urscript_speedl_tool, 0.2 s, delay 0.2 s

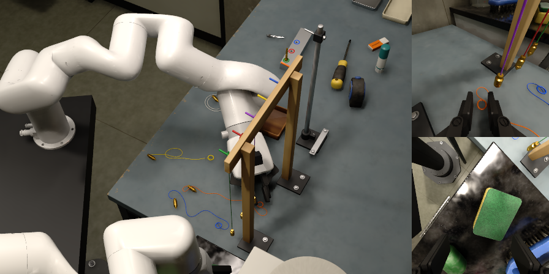R -98 1122 427, 4 100 5, 99 -4 14, 89. L 55 1247 711, 22 49 -85, -97 0 -25, 23. Camera 2092, -5 81 58, 100 6 0

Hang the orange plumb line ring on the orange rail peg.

speedl(in_tool([0.000, 0.000, 0.000, 0.00, 0.00, 0.00]), a=5) # right
rq_move(0) # right
speedl(in_tool([0.003, 0.002, 0.005, 0.00, 0.00, 0.00]), a=5) # left
rq_move(203) # left
